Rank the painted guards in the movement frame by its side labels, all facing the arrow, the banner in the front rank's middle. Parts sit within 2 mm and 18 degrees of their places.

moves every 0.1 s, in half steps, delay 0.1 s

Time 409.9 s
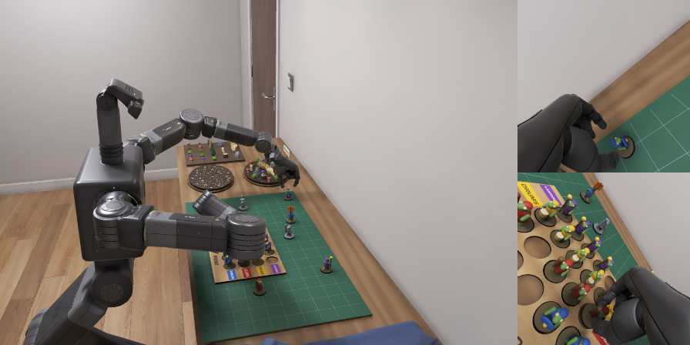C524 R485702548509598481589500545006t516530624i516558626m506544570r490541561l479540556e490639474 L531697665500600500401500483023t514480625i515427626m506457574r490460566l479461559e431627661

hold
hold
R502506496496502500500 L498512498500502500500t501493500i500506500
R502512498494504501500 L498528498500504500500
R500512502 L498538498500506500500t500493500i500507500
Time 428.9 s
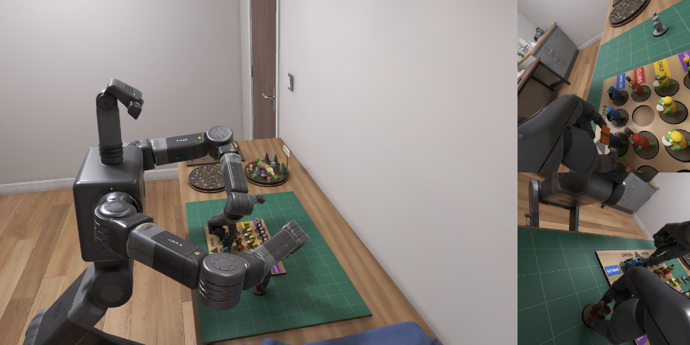C524 R498706514500600500420500560005t515532624i516560625m506544570r490541562l478540556e477644440 L469700568498600504564504423022t514479624i515427626m506457574r490460566l478461560e464629613

R498476502 L498436502
R493454513502508500500 L494460516500492500500
R487436531502518498500 L493482531500480500500
R480426560504536496500 L490496563500460498500e475484566
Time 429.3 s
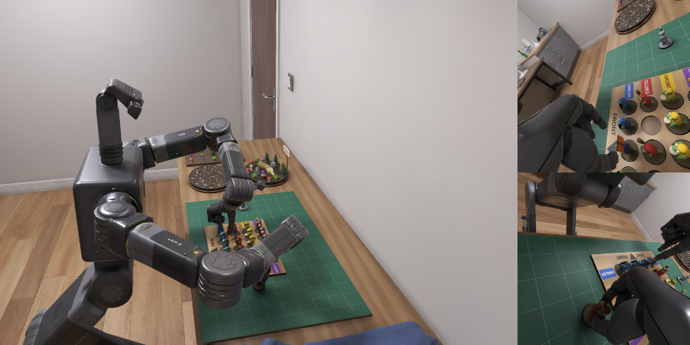C524 R497700515500600501422500563005t515531624i516560625m506544570r490541562l478540556e477643440 L469689569498600503566504425022t514479624i515427626m506457574r490460566l478461560e463622615

R473426590505554494500 L485498591500442498500e461472587
R465448611505570492500e507466509 L483498613498428498500e440474615
R460474623505576490500e516460524 L479498625498420498500e425492629
R460492619505574490500e524454541 L480498621498422498500e417504622
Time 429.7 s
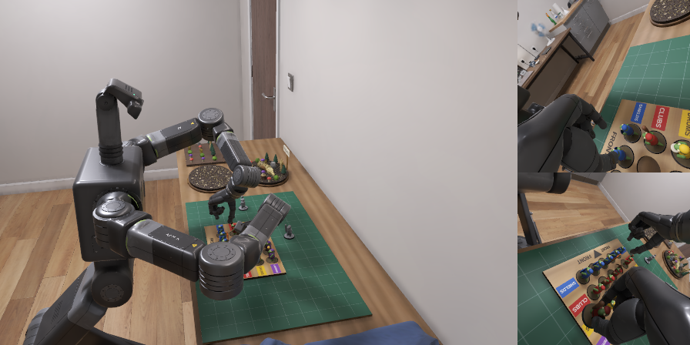C524 R491688536506600501457501590005t515531624i516560625m506544570r490541562l478540556e479635442 L466689590498600502593502464022t514479624i515427626m506457574r490460566l478461560e452618638

R465496607505566490500 L481498607498430500500e419504602
R468500595503560490500e533470570 L484498595498438500500
R469500593503558490500e536502584 L487490593500438498500
R466500599501562490500e540540606 L484478597502436498500
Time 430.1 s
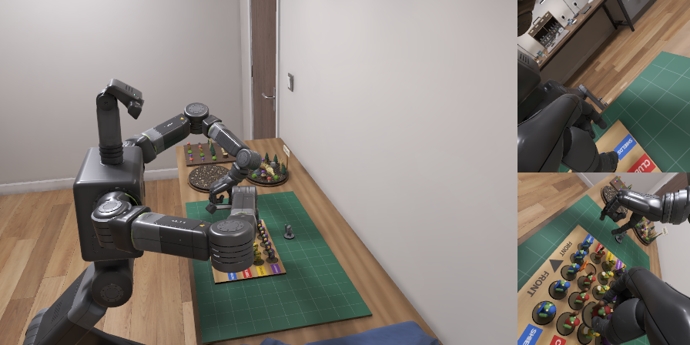C524 R486688553512599499492502600005t515531624i516560625m506544570r490541562l478540556e483629450 L463689607498600500600502503022t514479624i515427626m506457574r490460566l478461560e439618652

R467498605501564490500e537550630 L482466601500434498500
R467498607501568490500 L482464603500432498500
R470500603499566490500 L484462601500434498500
R474512584499554492500 L486468581502446500500
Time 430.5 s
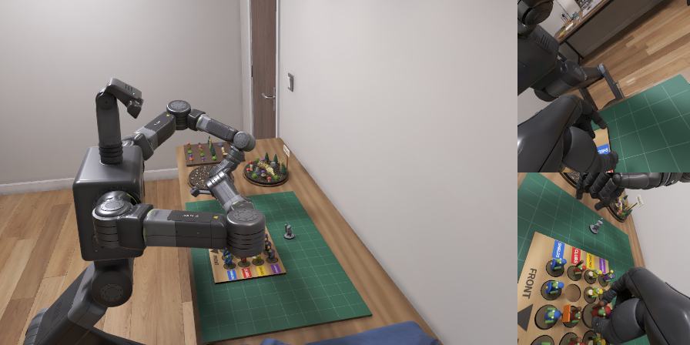C524 R480688573516598493534501594005t515531624i516560625m506544570r490541562l478540556e490636474 L460683627500600499588500547022t514479624i515427626m506457574r490460566l478461560e420619666

R482532559499538494500 L490476555502462500500
R491552525500520496500 L496486524502482500500
R497560506500508498500e496532524
R500550496
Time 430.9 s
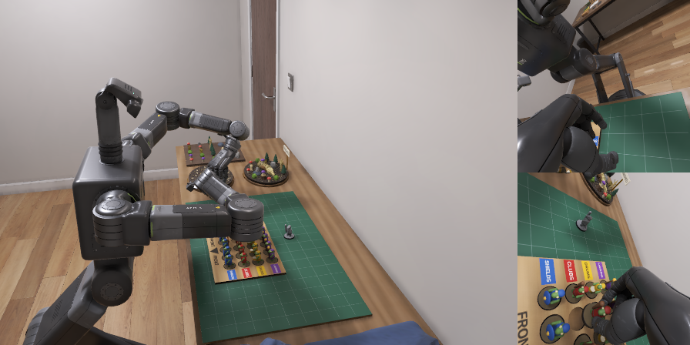C524 R477697583517598489555500584005t515531624i516560625m506544570r490541562l478540556e489642496 L459679638500600500576500565022t514479624i515427626m506457574r490460566l478461560e408621671

R498532498
R496514500
hold
hold
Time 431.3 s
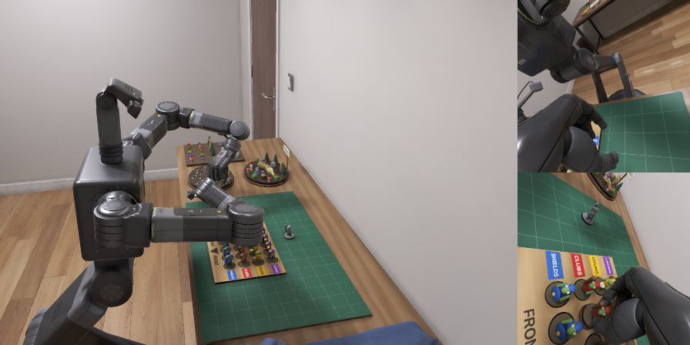C524 R477702583517598489555500584005t515531624i516560625m506544570r490541562l478540556e489644496 L459679638500600500576500565022t514479624i515427626m506457574r490460566l478461560e408621671

hold
hold
L498498498
R500498496 L498498496
R501498494 L499498494
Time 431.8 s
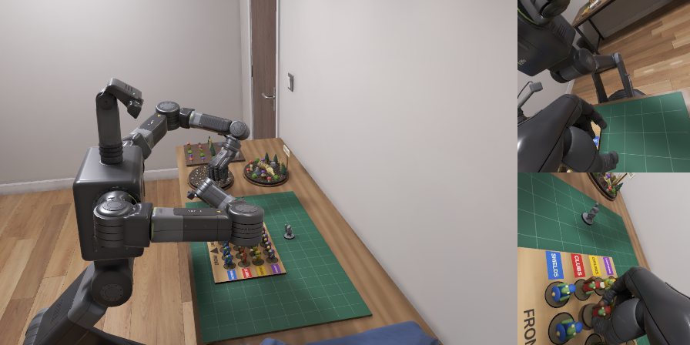C524 R477701583517598489555500584005t515531624i516560625m506544570r490541562l478540556e489644496 L459680637500600500576500565022t514479624i515427626m506457574r490460566l478461560e408621671

hold
hold
hold
hold
R496504498500500498500
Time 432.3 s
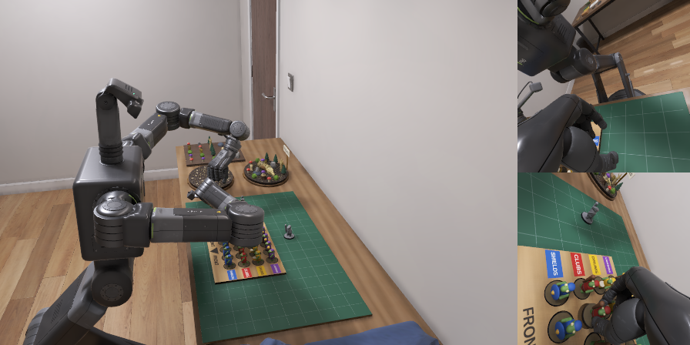C524 R477702583517598489555500584005t515531624i516560625m506544570r490541562l478540556e489644496 L459680637500600500576500565022t514479624i515427626m506457574r490460566l478461560e408621671

R494510497498500496500
R492510499
R492506501502498502500
R500504498511500513500
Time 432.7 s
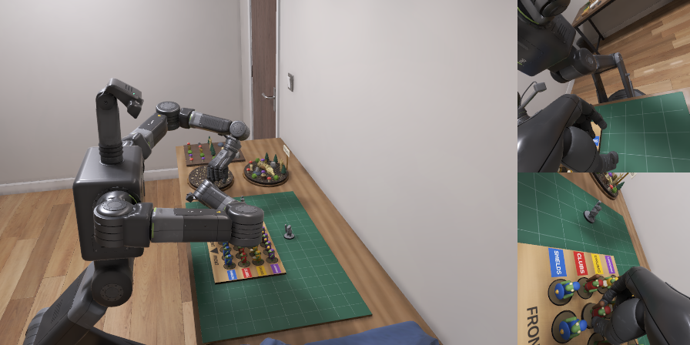C524 R476703583519597488555500584005t515531624i516560625m506544570r490541562l478540556e489645497 L459680637500600500576500565022t514479624i515427626m506457574r490460566l478461560e408621671

R507504493516500522500t501504499i500498499m500500499l500500499
R511504489516500524500
R509504491514500520500
R505502494509500513500
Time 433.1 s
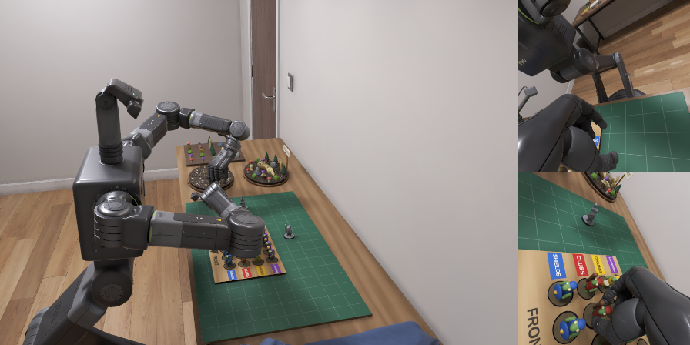C524 R477704582506600497555499584005t515532624i516561625m506544569r490541562l478540556e489648490 L459680637500600500576500565022t514479624i515427626m506457574r490460566l478461560e408621671

hold
hold
hold
hold
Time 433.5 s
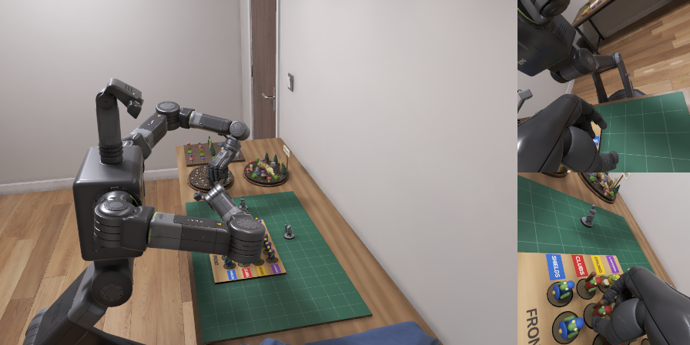C524 R478705582502600499555499584005t516532624i516561625m506544569r490541562l478540556e489650487 L459680637500600500576500565022t514479624i515427626m506457574r490460566l478461560e408621671

R500498496t500502500i500498500
Rt499500500i500500501
Rt500499500i500501500
Rt500498500i500502500
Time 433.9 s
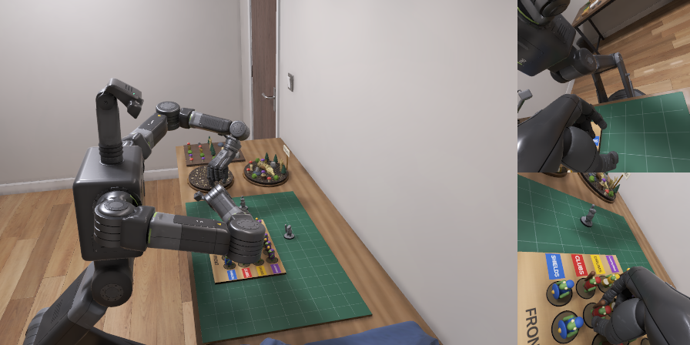C524 R478705582502600499555499584006t515531624i515562626m506544569r490541562l478540556e489650486 L459680637500600500576500565022t514479624i515427626m506457574r490460566l478461560e408621671

Rt501497500i500502499
Rt500497500i499503500
Rt500492500i500509500m500500502r500500502l500500502
Rt500492500i500510500
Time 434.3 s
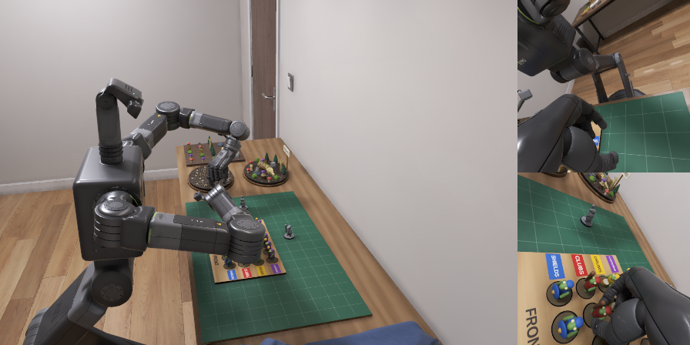C524 R478705582502600499555499584012t515527624i515565625m506544569r490540562l478540556e489650486 L459680637500600500576500565022t514479624i515427626m506457574r490460566l478461560e408621671

Rt500493500i500508500m500500502r500500502
Rm500500502r500500502l500500502
Rm500500503r500500502
Rl501500501
Rr500500501l501499501
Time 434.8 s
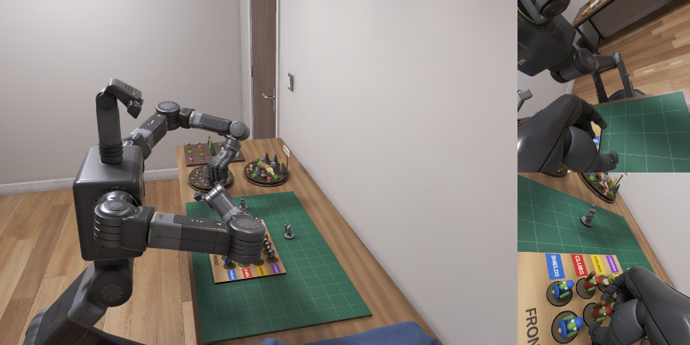C524 R478705582502600499555499584023t515520624i515573625m506543574r490540565l479540559e489650486 L459680637500600500576500565022t514479624i515427626m506457574r490460566l478461560e408621671

hold
R498492498
R498480498
R499460490
R503440472500498500500e506456477
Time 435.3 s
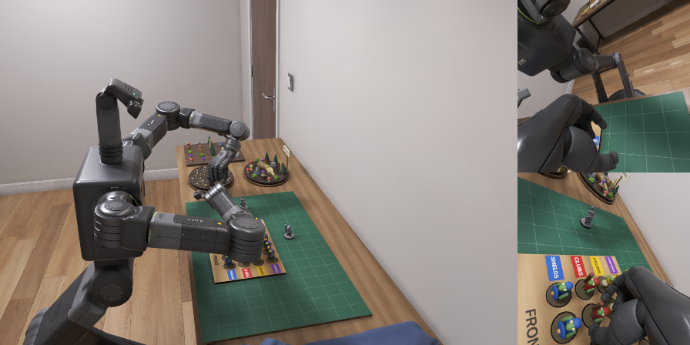C524 R478703582502600499555499584023t515520624i515573625m506543574r490540566l479539559e489649486 L459680637500600500576500565022t514479624i515427626m506457574r490460566l478461560e408621671

R507430446500496500500
R510430417500494500500
R513446391500492500500
R517470371500490502500
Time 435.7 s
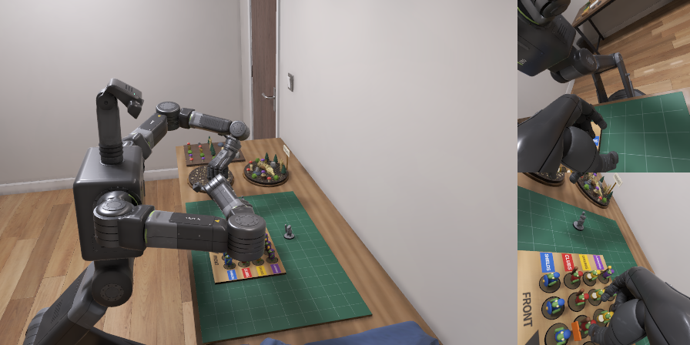C524 R479690571502600500552499585023t515520624i515573625m506543574r490540566l479539559e490641477 L459680637500600500576500565022t514479624i515427626m506457574r490460566l478461560e408621671

R518490361500488502500e453486349
R518498357500488502500e434486341
R516500359500490502500e418488353
R518498359500490502500e402490357
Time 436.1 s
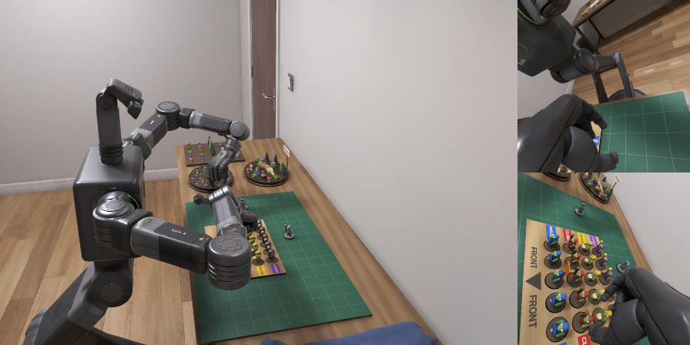C524 R484688541502600500545499589023t515520624i515573625m506543574r490540566l479539559e477637440 L459679637500600500576500565022t514479624i515427626m506457574r490460566l478461560e408621671

R518496359500490502500e390488370
R520490357500488500500
R518482359500488500500
R520472357498488500500
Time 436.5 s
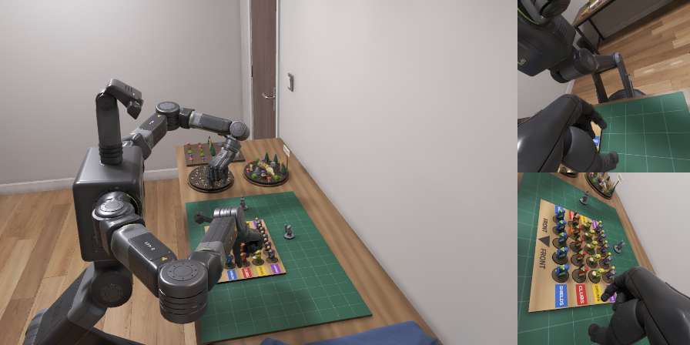C524 R487687517501600500539499592023t515520624i515573625m506543574r490540566l479539559e461636421 L459680637500600500576500565022t514479624i515427626m506457574r490460566l478461560e408621671

R518466365498490502500
R516468377498490502500
R514474401500492502500
R511480429500492502500
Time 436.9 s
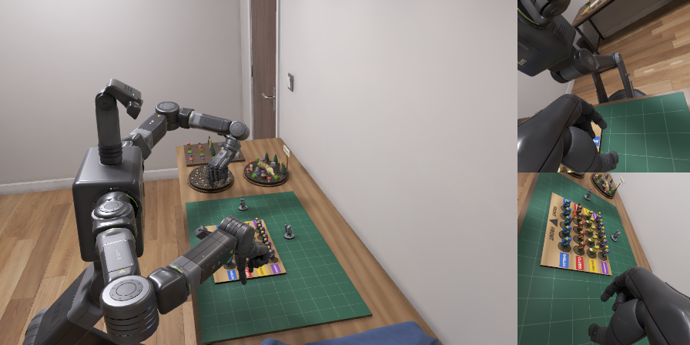C524 R491681491501600500533499594023t515520624i515573625m506543574r490540566l479539559e439635408 L458679637500600500576500565022t514479624i515427626m506457574r490460566l478461560e408621671

R506488458
R502494482
R500498496
hold
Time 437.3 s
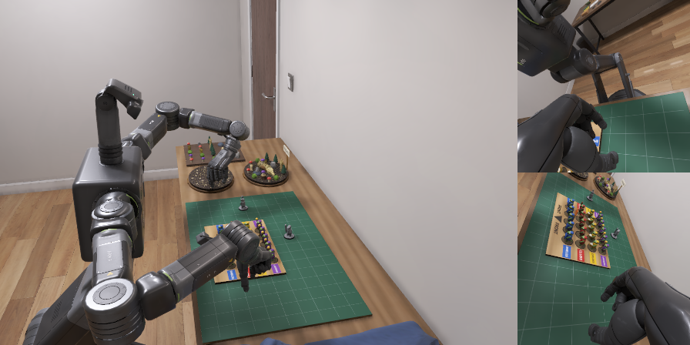C524 R492679484500600501530500595023t515520624i515573625m506543574r490540566l479539559e432635406 L459679637500600500576500565022t514479624i515427626m506457574r490460566l478461560e408621671

hold
hold
hold
R500500502
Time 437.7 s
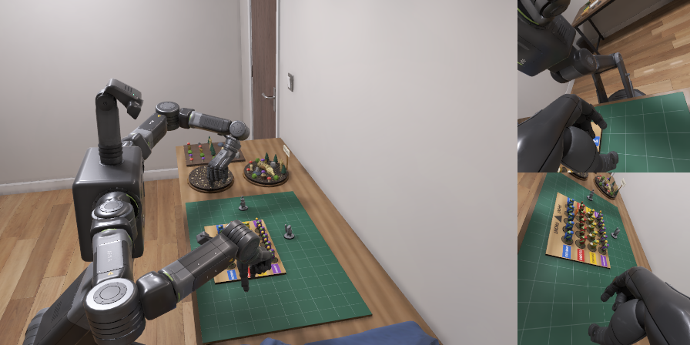C524 R492679484500600500531500595023t515520624i515573625m506543574r490540566l479539559e432635406 L459679637500600500576500565022t514479624i515427626m506457574r490460566l478461560e408621671

hold
hold
hold
hold
